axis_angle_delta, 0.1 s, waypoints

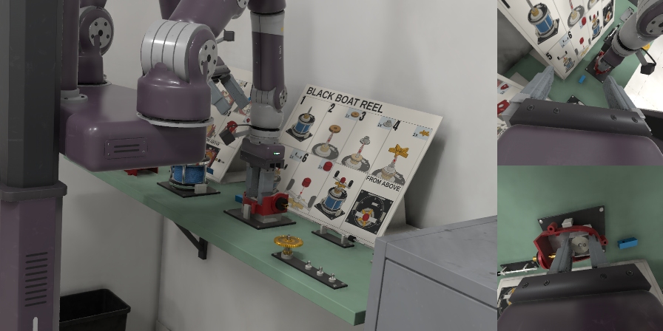R 391 -15 47, -2 0 -100, 1 100 0, 33. L 425 147 218, 34 -61 -71, -87 -50 1, 94. Base. Camera -615 -1272 511, 59 77 -24, 80 -59 8

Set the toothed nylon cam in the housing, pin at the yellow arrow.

right position: 0.0 0.0 -0.1; gripper: 4.3
left position: 0.0 0.0 0.0
base: 0.1 0.0 0.0
